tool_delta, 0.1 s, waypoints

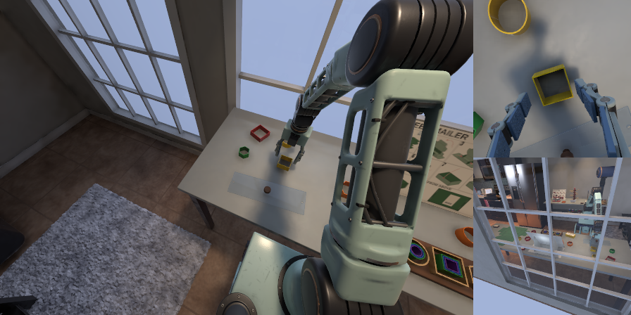R 229 639 455, -1 100 0, 87 0 -50, 75. Base. Camera 710, 0 82 57, 100 0 0

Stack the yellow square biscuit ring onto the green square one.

R501502517500500494501 B500500500
